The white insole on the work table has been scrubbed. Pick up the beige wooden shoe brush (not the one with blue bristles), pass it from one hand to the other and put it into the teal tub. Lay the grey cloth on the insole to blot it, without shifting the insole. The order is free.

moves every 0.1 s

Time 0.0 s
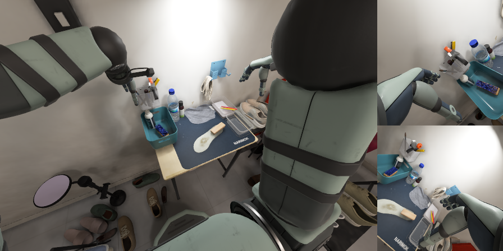C549 R555560352500600500460500592081t513490603i518589604m503590605r489590602e528504281 L446573355499600499540500408081t513510603i518411604m503411605r489410602e437519266

R499499498 L499499498
R500504501499499501500t500503501i500497501m500496500r500496500
R500513505499499503500t500507501i500493501m500493500r500493500
R501525512497497505500t500510501i500490501m500490500r500490500 L500500499
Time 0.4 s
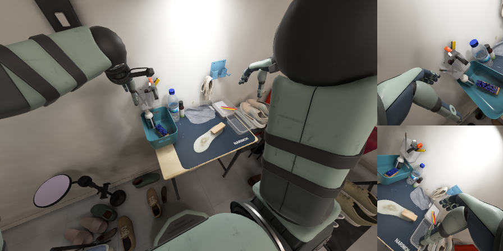C549 R555564354497600499459500591078t513494604i518584606m503585605r490585602e530504283 L446573354499600499540500408081t513510603i518411604m503411605r489410602e438519266

R501536518496496507500t500511500i500489500m500489500r500489500
R502544522495495509500t500506501i500498500m500499500r500495500
R502548523494495510500t501521500i500490501m500494500r500495500e538516536
R502549523494495510500t500501500i500499500m500498500r500499500e541522537
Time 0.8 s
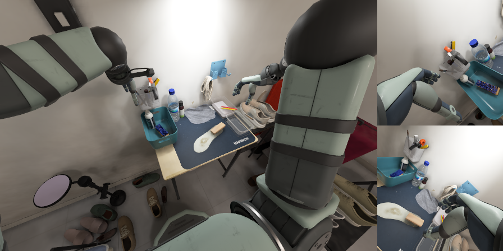C549 R555583363484598489452502588055t513509606i518575606m503578605r490577602e543510297 L446574354499600499540499408081t513510603i518411604m503411605r489410602e437519266

R501548523495495510500t500505500i500497500m500498500r500498500
R501548523495495509500t501518496i500487498m500491499
R500549524495495509500t500496499i500500499m500498500
R500550524494494510500e544552532
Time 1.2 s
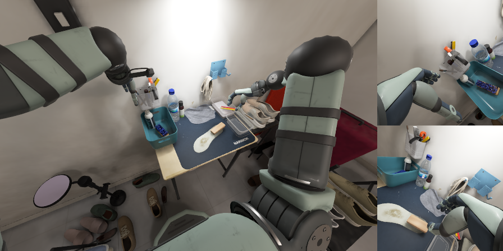C549 R555604374472594479445502583042t513515604i518568605m503572605r490576602e559524313 L446573354499600499540500408081t513510603i518411604m503411605r489410602e437519266

R501550524494494510500i500508500e547559526
R501546522495495510500m500502500
R500541520496496509500
R500533516497497507500
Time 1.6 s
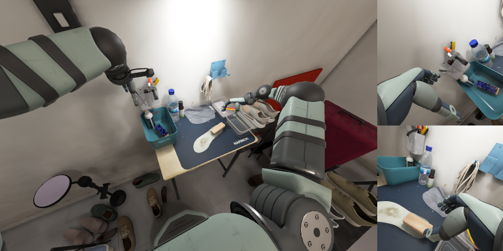C549 R555624383462587469438501579058t513504604i518574605m503575605r490575602e576552322 L445574354499600499540500408081t513510603i518411604m503411605r489410602e437519265

R500524512498498505500
R501514507499499503500
hold
R499499499
